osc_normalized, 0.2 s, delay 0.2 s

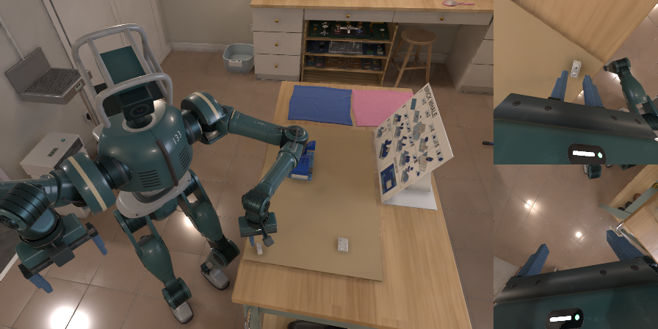R 340 -340 378, 0 0 -100, 0 100 0, 110. L 423 104 65, -1 2 -100, -58 -81 -1, 29. Base. Camera 854 -283 1008, -54 45 -71, 68 73 -5

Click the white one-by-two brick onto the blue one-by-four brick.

[0.000, 0.000, 0.000, 0.000, 0.000, 0.000, -1.00, 0.000, 0.000, 0.000, 0.000, 0.000, 0.000, 0.47, 0.000, 0.000, 0.000]
